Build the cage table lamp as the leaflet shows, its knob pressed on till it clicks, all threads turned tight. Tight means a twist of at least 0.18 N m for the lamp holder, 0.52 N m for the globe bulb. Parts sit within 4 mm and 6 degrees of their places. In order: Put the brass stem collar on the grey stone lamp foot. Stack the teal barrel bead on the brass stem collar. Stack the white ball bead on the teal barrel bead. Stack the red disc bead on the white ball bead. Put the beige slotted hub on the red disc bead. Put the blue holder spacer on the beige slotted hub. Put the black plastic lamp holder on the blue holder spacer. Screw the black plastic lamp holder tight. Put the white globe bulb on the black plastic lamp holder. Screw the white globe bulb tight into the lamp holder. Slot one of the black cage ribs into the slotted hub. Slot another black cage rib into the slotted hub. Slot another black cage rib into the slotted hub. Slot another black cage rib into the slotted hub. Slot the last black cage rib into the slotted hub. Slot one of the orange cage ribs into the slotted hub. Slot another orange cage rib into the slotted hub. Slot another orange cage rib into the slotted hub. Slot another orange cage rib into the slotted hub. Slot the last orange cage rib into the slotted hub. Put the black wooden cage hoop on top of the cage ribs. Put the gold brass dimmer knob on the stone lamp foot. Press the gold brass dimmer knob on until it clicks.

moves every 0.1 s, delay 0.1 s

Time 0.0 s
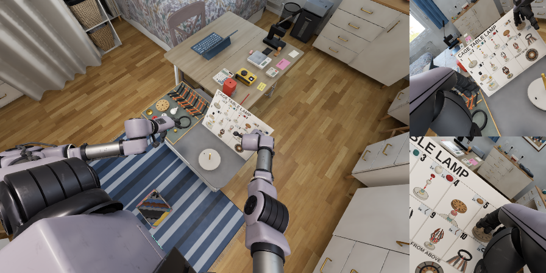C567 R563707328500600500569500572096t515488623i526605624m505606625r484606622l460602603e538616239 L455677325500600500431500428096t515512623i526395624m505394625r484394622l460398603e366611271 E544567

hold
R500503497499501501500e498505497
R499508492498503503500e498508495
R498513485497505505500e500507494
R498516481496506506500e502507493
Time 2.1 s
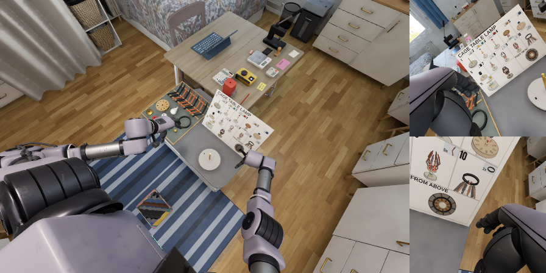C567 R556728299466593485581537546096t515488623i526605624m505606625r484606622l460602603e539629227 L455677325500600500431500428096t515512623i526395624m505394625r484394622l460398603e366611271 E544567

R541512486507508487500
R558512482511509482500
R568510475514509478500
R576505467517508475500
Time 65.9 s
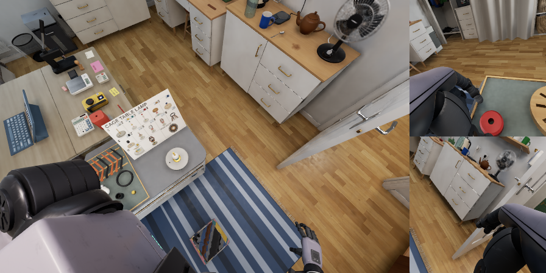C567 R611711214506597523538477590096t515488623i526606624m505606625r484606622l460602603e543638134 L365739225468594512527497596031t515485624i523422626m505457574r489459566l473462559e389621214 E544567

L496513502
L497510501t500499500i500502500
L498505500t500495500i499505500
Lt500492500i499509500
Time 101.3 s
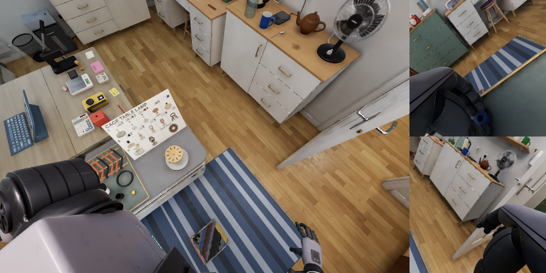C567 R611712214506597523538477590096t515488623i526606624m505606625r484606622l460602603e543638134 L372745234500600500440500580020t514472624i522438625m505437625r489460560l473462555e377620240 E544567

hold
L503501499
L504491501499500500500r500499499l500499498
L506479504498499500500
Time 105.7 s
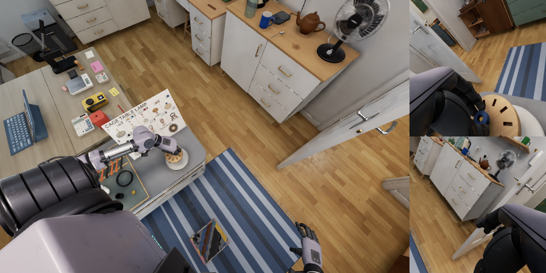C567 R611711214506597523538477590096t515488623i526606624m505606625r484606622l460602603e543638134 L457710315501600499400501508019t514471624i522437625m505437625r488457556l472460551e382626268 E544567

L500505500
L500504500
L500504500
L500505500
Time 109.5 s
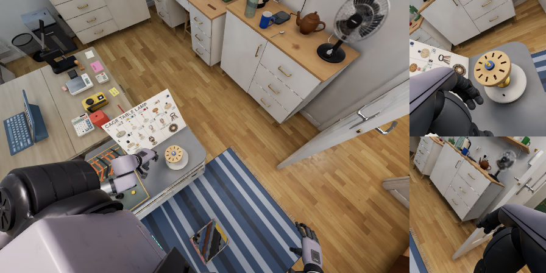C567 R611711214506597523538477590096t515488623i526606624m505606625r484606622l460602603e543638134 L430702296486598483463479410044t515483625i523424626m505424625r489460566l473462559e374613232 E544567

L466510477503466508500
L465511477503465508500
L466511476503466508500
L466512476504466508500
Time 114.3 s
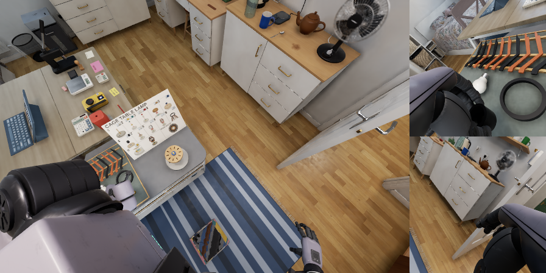C567 R611711214506597523538477590096t515488623i526606624m505606625r484606622l460602603e543638134 L390723266498600500600502502029t515475624i522431625m505431625r488458556l472460551e388620214 E544567

L539478528501506500500
L540480528500505500500
L540480529500505500500
L541480530501505500500
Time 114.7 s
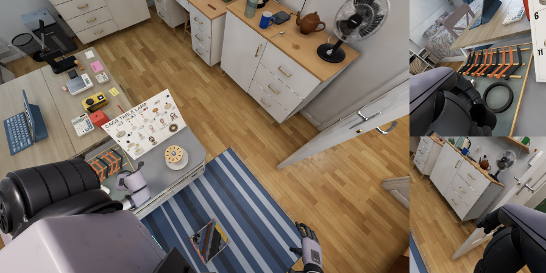C567 R611711214506597523538477590096t515488623i526606624m505606625r484606622l460602603e543638134 L406713278498600501600502494029t515475624i522431625m505431625r488457555l472460551e395626215 E544567

L540481529501505500500
L541482529500505500500
L542482530500505499500
L541484529500505499500
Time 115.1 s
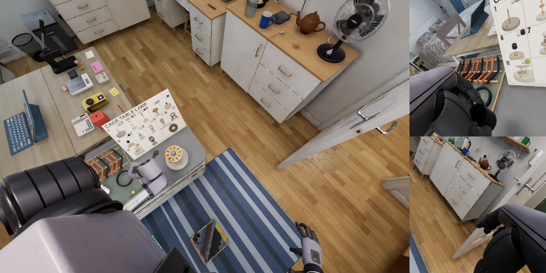C567 R611711214506597523538477590096t515488623i526606624m505606625r484606622l460602603e543638134 L424704291498600502599502487029t515475624i522431625m505431625r488457555l472460551e408637220 E544567

L540485528500505500500
L541486529500506500500
L541489530499506499500
L540494529499506499500
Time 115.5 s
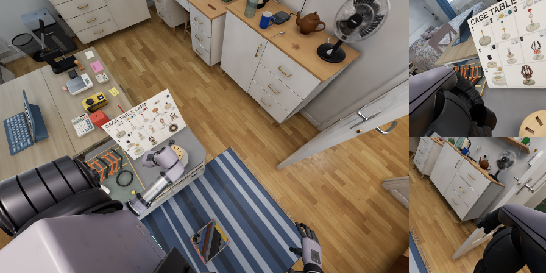C567 R611711214506597523538477590096t515488623i526606624m505606625r484606622l460602603e543638134 L441697304499600502598501479029t515475624i522431625m505431625r488457555l472460551e424646228 E544567

L534502525499505500500
L527510518499505500500
L515514510
L504514504
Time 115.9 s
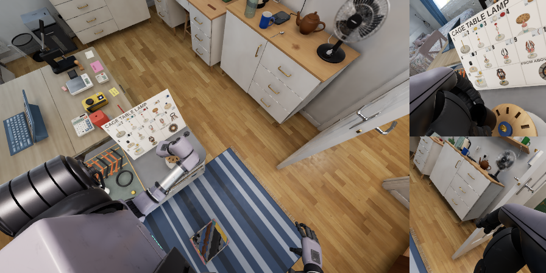C567 R611711214506597523538476590096t515488623i526606624m505606625r484606622l460602603e543638134 L456698314499600500596500471029t515475624i522431625m505431625r488457555l472460551e437650238 E544567

L500509501
hold
hold
hold
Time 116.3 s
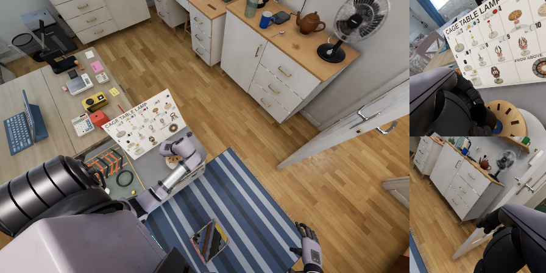C567 R611711214506597523538477590096t515488623i526606624m505606625r484606622l460602603e543638134 L457702316500600500595500470029t515475624i522431625m505431625r488457555l472460551e438651239 E544567

hold
L500502500499500500500
L501504500498500500500
L501504500498500500500
L500504500
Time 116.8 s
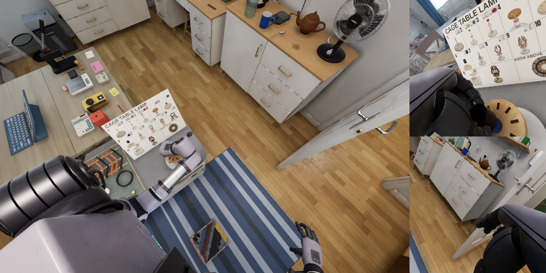C567 R611711214506597523538477590096t515488623i526606624m505606625r484606622l460602603e543638134 L458703315500600498595500470029t515475624i522431625m505431625r488457555l472460551e438651240 E544567

L500504500
L500504500
L500504500
L500504500
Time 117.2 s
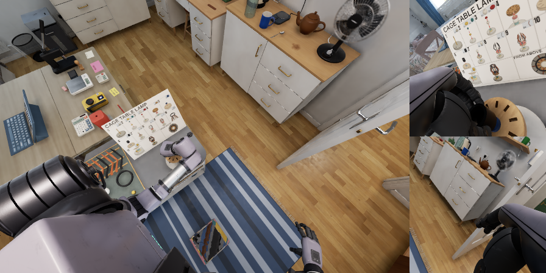C567 R611711214506597523538477590096t515488623i526606624m505606625r484606622l460602603e543638134 L458705315500600497595500470029t515475624i522431625m505431625r488457555l472460551e439651240 E544567

L500503500
hold
Li500505499m500508497
hold
L500501499500503500500
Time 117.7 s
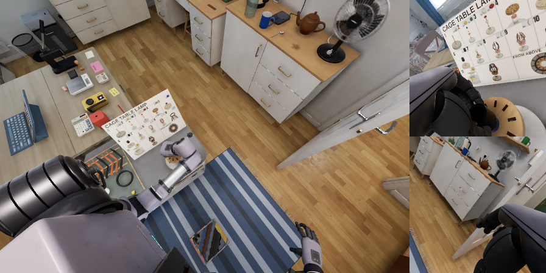C567 R611712214506597523538477590096t515488623i526606624m505606625r484606622l460602603e543638134 L458705316500600498595500470029t515475624i522431625m505432625r488457555l472460551e439651240 E544567

L499501499501514500500
L499501499502527499500
L499501499502541499500
L499501499501552499500
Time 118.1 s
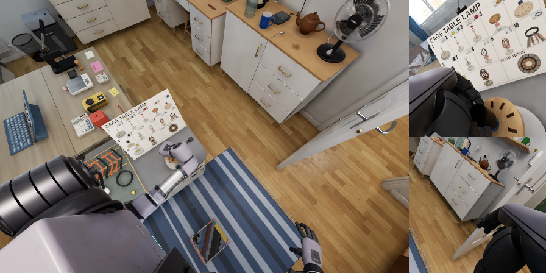C567 R611711214506597523538477590096t515488623i526606624m505606625r484606622l460602603e543638134 L458705316500600499583500445029t516475624i522431625m505432625r488457555l472460551e436650235 E544567

L499501499500555500500
L499501499500556500500
L500501499500556499500
L500501499500556499500
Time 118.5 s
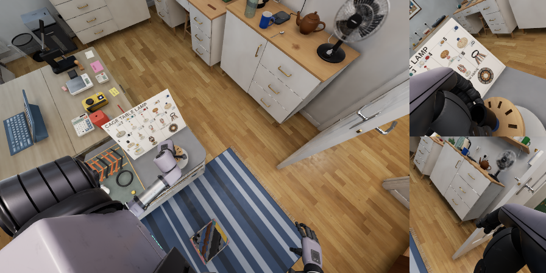C567 R611711214506597523538477590096t515488623i526606624m505606625r484606622l460602603e543638134 L457706315499600499518499402029t516475624i522431625m505432625r488457555l472460551e419644226 E544567

L500501499500556499500
L500500499500556499500
L500500499500556498500
L500501499499556498500
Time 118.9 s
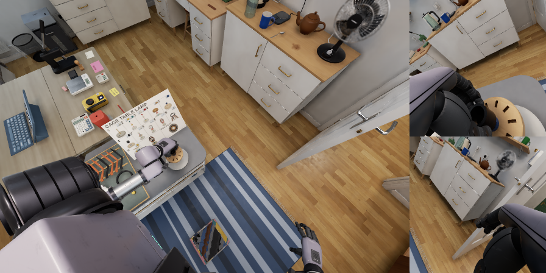C567 R611712214505597523538477590096t515488623i526606624m505606625r484606622l460602603e543638134 L458706315499600500440499420029t516475624i522431625m505432625r488457555l472460551e396635234 E544567

L500501499499556499500
L500501499499556499500
L500501498499555499500
L500500498499556500500
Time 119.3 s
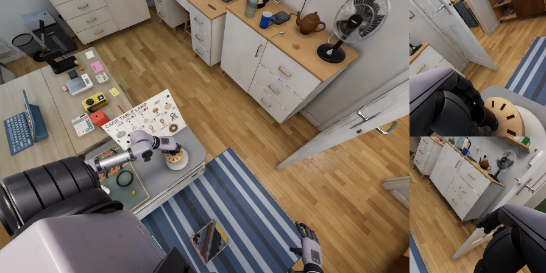C567 R611712214506597523538477590096t515488623i526606624m505606625r484606622l460602603e543638134 L457706315499600501401499490029t515475624i522431625m505432625r488457555l472460551e380625261 E544567

L500500498499556500500
L500501498498556500500
L500501498498557500500
L500500498498555500500t500489498i500503500m500506499
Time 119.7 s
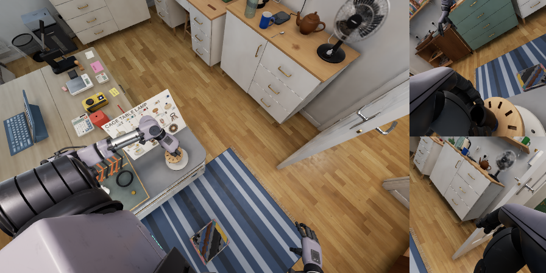C567 R611712214506597523538477590096t515488623i526606624m505606625r484606622l460602603e543638134 L457706315500600501425499566029t515476624i522431625m505432625r488457555l472460551e387628277 E544567

L500500498498547500500t500496500i500501500m500502500
L500500498498537501500t500499500i500499500m500499500
L500501498499522501500t500500499
Li500498500m500498500
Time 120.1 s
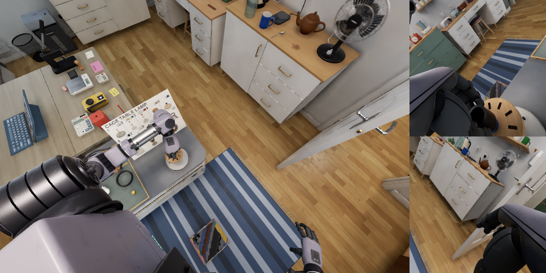C567 R611711214506597523538477590096t515488623i526606624m505606625r484606622l460602603e543638134 L457706315501600500477500597032t515478625i522431625m505432625r488457555l472460551e406640278 E544567

Lt500499500i500498500m500498500
Lt500501500i500496500m500496500
Lt500502500m500496500
Lt500502500
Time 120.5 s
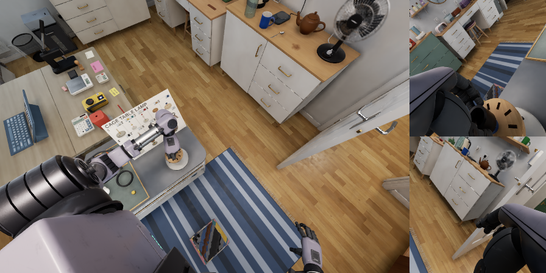C567 R611711214506597523538477590096t515488623i526606624m505606625r484606622l460602603e543638134 L457706315500600500480500598037t515480624i523428625m505428625r488457555l472460551e409641278 E544567

L500500500500498500500t500502500
L500500500500486500500t500501500
L500500500500471500500m500499500r500500501l500500501
L499500500500458500500i500499500r500501505l500501504
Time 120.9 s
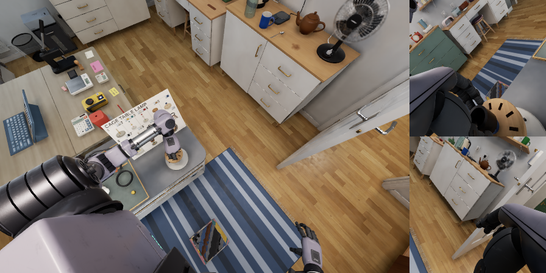C567 R611711214506597523538477590096t515488623i526606624m505606625r484606622l460602603e543638134 L457706315500600500466500594041t515482624i523426625m505426625r488457555l472460551e406640278 E544567

L500500500500448500500m500499500l501502505
L500499500500443500500i500498500m500499500r500501505l501502506
L500499500501441499500r500501505
L500500500501441499500r500501505l500500503
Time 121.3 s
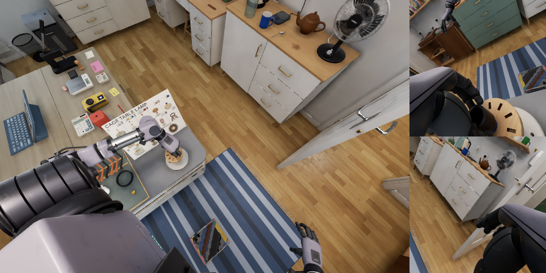C567 R611711214505597523538477590096t515488623i526606624m505606625r484606622l460602603e543638134 L457706315498600499410499544042t515482624i523425625m505425625r488459561l473462557e388628277 E544567

L501500500501443499500r500501504l500500502
L502499500501443499500
L502499499502444499500
L501499500502443500500
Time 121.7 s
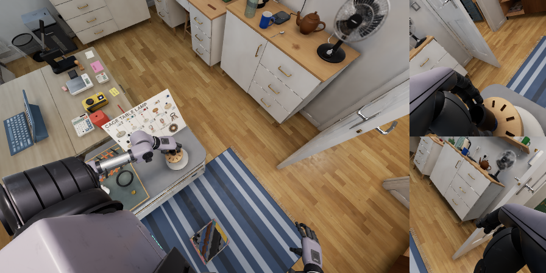C567 R611711214506597523538477590096t515488623i526606624m505606625r484606622l460602603e543638134 L457706315499600498407498463043t515482624i523424625m505425625r489460566l473462559e381625259 E544567

L501500500502443500500
L501500501502443500500
L500500500501442501500
L500499500501442501500
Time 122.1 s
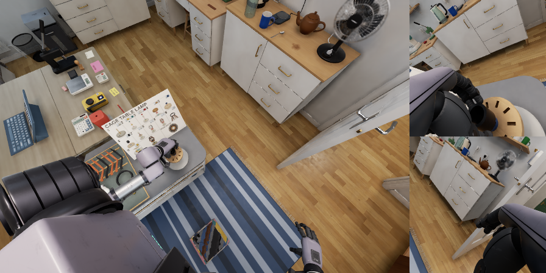C567 R611711214506597523538477590096t515488623i526606624m505606625r484606622l460602603e543638134 L457706315500600499466499406043t515482624i523424625m505425625r489460566l473462559e397636233 E544567

L501499501501441501500
L501500501501442501500
L500500501501442502500
L500500500500441502500
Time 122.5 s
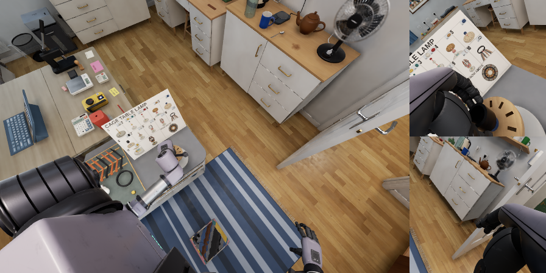C567 R611711214506597523538477590096t515488623i526606624m505606625r484606622l460602603e543638134 L457706315501600499549499413043t515482624i523424625m505425625r489460566l473462559e421645226 E544567

L500499500500442501500t500499500m500501500
L500499501500450501500t500495500i500504500m500504500
L500499500500460502500t500492500i499507500m500508500
L500499500499477502500t500496500i499510500m500504500
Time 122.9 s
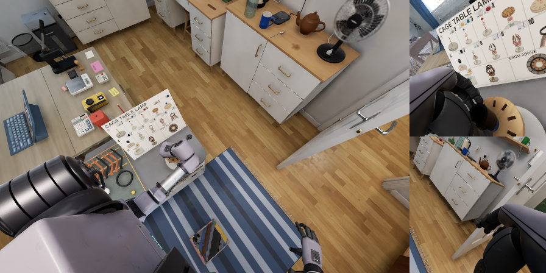C567 R611711214506597523538476590096t515488623i526606624m505606625r484606622l460602603e543638134 L457706315501600500596499472038t515479624i523426625m505427625r489460566l473462559e437650238 E544567

L500499500499491501500t500500501i500504500m500504500
Lt501499500i500499500m500501500
L500500500t501491498i500501499m500503499r500500499l500500499
L500500500500502500500t501489498m500503499r500500497l500500497
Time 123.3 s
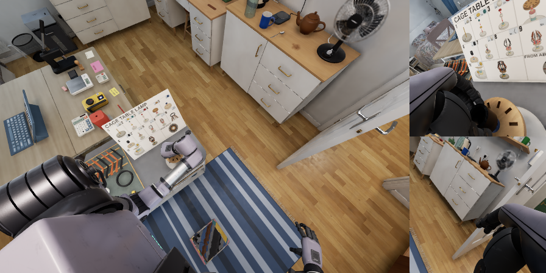C567 R611711214506597523538477590096t515488623i526606624m505606625r484606622l460602603e543638134 L457706315500600500599500486033t515478625i523430625m505431625r489460566l473462559e440651243 E544567

L500500501500513500500t501492498i500503499
L499500501500527500500t501490498i500505500m500505499r500500497
L499500501500541500500t501489498r500500497l500500498
L500500501500552500500t501488497i500506499m500506498l500500498
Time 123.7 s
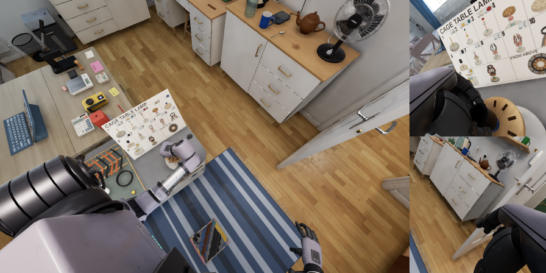C567 R611711214506597523538477590096t515488623i526606624m505606625r484606622l460602603e543638134 L457706315500600499591500459030t515476624i522431625m505432625r489460562l473462556e438651238 E544567

L500500500501556500500t501486497m500506498r500500497l500500498
L500500500501558499500t501484496i500507498m500507498r500499497l500499498
L501500500500558499500l500499498
L501500500500557499500r500499498l500499498
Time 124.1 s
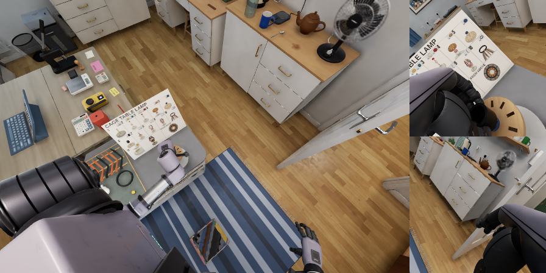C567 R611711214505597523538477590096t515488623i526606624m505606625r484606622l460602603e543638134 L457706315499600499531500405029t515475624i522431625m505432625r488459559l473462554e422645226 E544567

L501500500500558498500r500499498l500499498
L501500500500557498500
L501500499499558499500
L501500499499557499500
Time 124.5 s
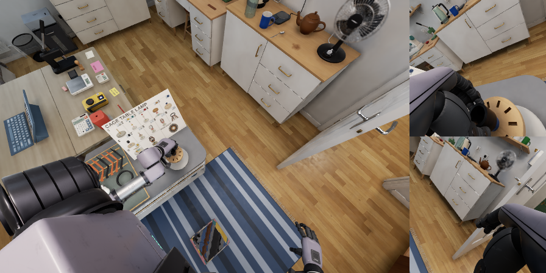C567 R611712214505597523538477590096t515488623i526606624m505606625r484606622l460602603e543638134 L457706315499600500448500415029t514475624i522431625m505432625r488458556l472461551e399637232 E544567

L501500499499555499500
L501500499499556499500
L501500498498556499500
L500500498498557500500t503485497r500499499l500499499
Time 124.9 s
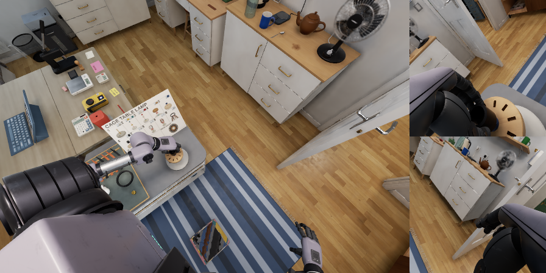C567 R611712214506597523538477590096t515488623i526606624m505606625r484606622l460602603e543638134 L458706315499600501402499482029t514476624i522431625m505432625r488458556l472461551e381626257 E544567

L500500498498556500500
L500500498498557500500
L500500498498557500500
L500500498498558500500t503487497i500505499m500506498
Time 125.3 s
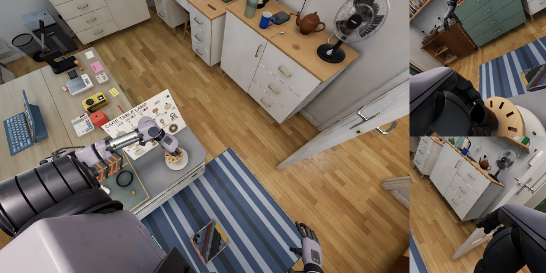C567 R611712214506597523538477590096t515488623i526606624m505606625r484606622l460602603e543638134 L457706315500600501420499561029t514476624i522432625m505432625r488457555l472460550e386627277 E544567

L500500498499551501500t501494499i500502500m500502499
L499500498499539501500t499500500i500499500m500499500
L499500498499524501500t499500500
Lt499500500i500498500m500498500
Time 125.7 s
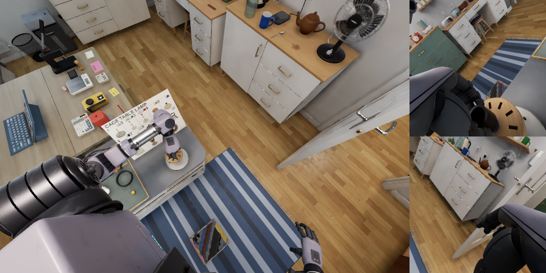C567 R611711214506597523538477590096t515488623i526606624m505606625r484606622l460602603e543638134 L457706315501600500476501597032t515478625i522431625m505432625r488457555l472460550e406640278 E544567

Lm500498500
Lt500501499i500497500m500497500
Lt500504499i501495500m500494500r500501502l500501502
Lr500501505l501502505
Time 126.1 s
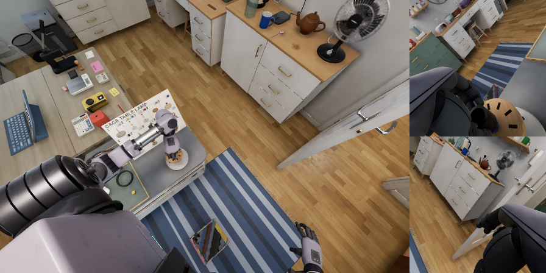C567 R611712214506597523538477590096t515488623i526606624m505606625r484606622l460602603e543638134 L457706315500600499480501598036t514480624i523429625m505429625r488457555l472460550e409641278 E544567

Lm500496500r500501506l501503506
L500500500500494500500t501500500r500501505l500502505
L500500500500481500500r500501505l500500504
L499501501501465500500i500499500r500501504
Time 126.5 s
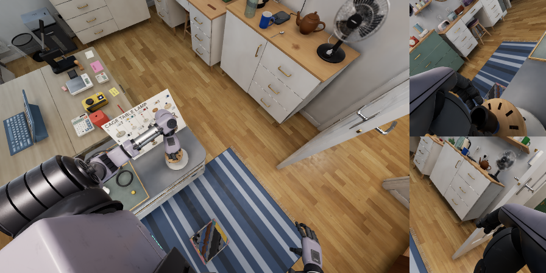C567 R611711214506597523538477590096t515488623i526606624m505606625r484606622l460602603e543638134 L458706315500600499473501596043t515483624i523425625m505425625r489459562l473463557e408641278 E544567

L499500501501453500500r500501503l500500502
L500500500500445500500l500500501
L500500499500442499500
L500500500501443499500
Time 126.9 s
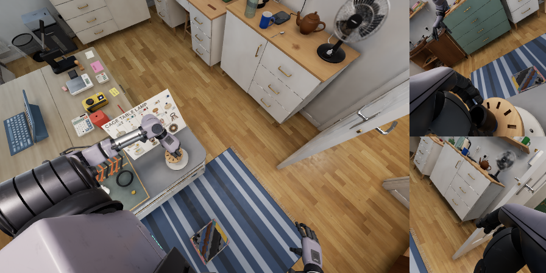C567 R611711214505597523538477590096t515488623i526606624m505606625r484606622l460602603e543638134 L457706315498600500416499555043t515482624i523424625m505424625r489460565l473462559e390630278 E544567

L500499500501442499500
L501499500501442498500
L502499499501443498500
L502500499502444499500
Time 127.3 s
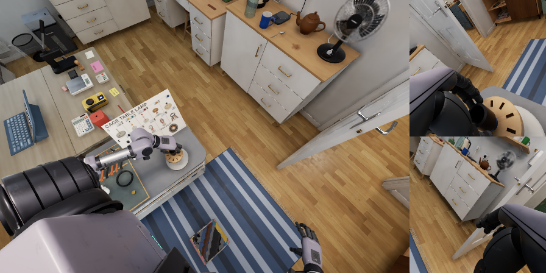C567 R611711214505597523538477590096t515488623i526606624m505606625r484606622l460602603e543638134 L457706315499600499404499474043t515482624i523424625m505424625r489460566l473462559e380624264 E544567

L501500500502444500500
L501500500502442501500
L501500500501441501500
L501499500501441501500
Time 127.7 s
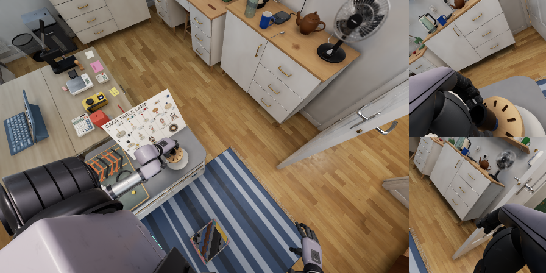C567 R611712214506597523538477590096t515488623i526606624m505606625r484606622l460602603e543638134 L457706315500600499455499411043t515482624i523424625m505424625r489460566l473462559e394635236 E544567

L500499501502443501500
L500500501502442501500
L501500501501441501500
L501499501500441501500
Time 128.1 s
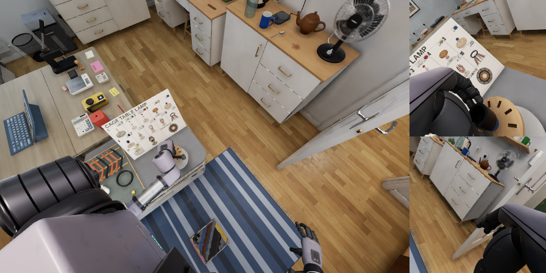C567 R611711214506597523538477590096t515488623i526606624m505606625r484606622l460602603e543638134 L457706315501600500537499407043t515482624i523424625m505424625r489460566l473462559e418643226 E544567

L500499501500441501500
L499499500500445502500t500498500i500502500m500502500
L500499500500454502500t500494500i499505500m500506500
L500499500499467501500t500491500i499509500m500509500
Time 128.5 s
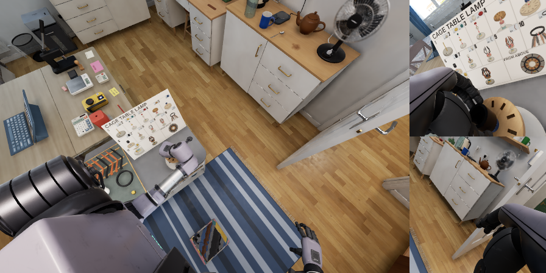C567 R611711214506597523538477590096t515488623i526606624m505606625r484606622l460602603e543638134 L457706316501600501593500464041t515481624i523425625m505425625r489460566l473462559e436650236 E544567

L500500500499483501500t500496500i500504500m500505500
Lt500502500i500504500m500505500
Lt501498500i500501500m500501500
Lt501491499i500503500m500503499r500500499l500500499
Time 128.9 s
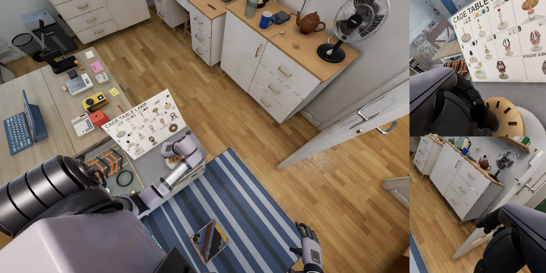C567 R611712214506597523538477590096t515488623i526606624m505606625r484606622l460602603e543638134 L457706315500600500599500485032t515479624i522431625m505432625r489460566l473462559e440651243 E544567

L500500500500505500500t501484497i500505499m500505498r500500497l500500497
L500500500500518500500t501484496i500506498m500506497
L499500500500532500500t501484496i499509498m500509497r500500497
L499500501500546500500r500500497l500500498
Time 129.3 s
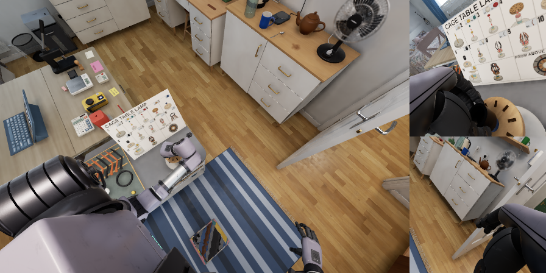C567 R611711214506597523538477590096t515488623i526606624m505606625r484606622l460602603e543638134 L457706315500600500594500467029t515476624i522431625m505432625r489460563l473462557e438651240 E544567

L500500501500554500500m500508498l500500498
L500499500501557499500r500500497l500500498
L500499500501558499500r500499497l500499498
L500500500500557499500
